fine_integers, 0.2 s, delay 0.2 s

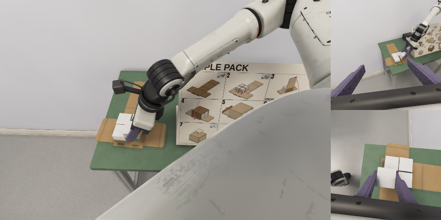R 414 -115 93, 29 31 -91, 74 -67 0, 50. L 352 244 390, 49 -70 -52, -79 -61 6, 128. Base. Head -36 52. Camera 131 -44 549, 50 -36 -79, -59 -81 0
41439,-11476,9339,-26577,-11764,-5912,4982,35190,24438,39011,21573,-10183,11616,12800,0,0,0,-6297,9075

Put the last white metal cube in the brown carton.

41480,-11464,5988,-26572,-11764,-5917,4284,35184,24439,39018,21572,-10183,11617,12800,-19,0,-1,-6294,9071
